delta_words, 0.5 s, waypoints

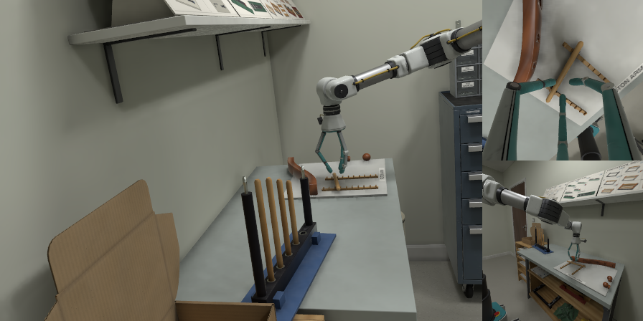R 279 487 1555, 0 100 0, 99 0 -13, 33, tips 0 -23 199, 20 11 199, -20 12 200. Base. Camera 560, -4 25 97, 99 14 0

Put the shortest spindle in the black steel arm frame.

R right 1 down 43 away 13 ccw 1 open 1t500500500i500500500m500500500 B500500500
